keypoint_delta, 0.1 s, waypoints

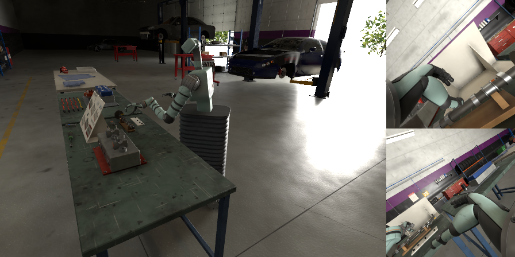R -245 517 2071, -40 5 -92, -91 -9 39, 81, tips 13 -10 103, 18 89 104, 3 90 105. L -512 551 1646, -61 73 -31, 58 67 46, 42, tips 13 -12 104, 18 -67 105, 3 -66 105. Base. Camera 666, 1 38 92, 100 -2 0

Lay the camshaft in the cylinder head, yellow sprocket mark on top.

R500501500500500500500499499 L495531539492486471499484485t500500500i500500500m500499500 B500501499
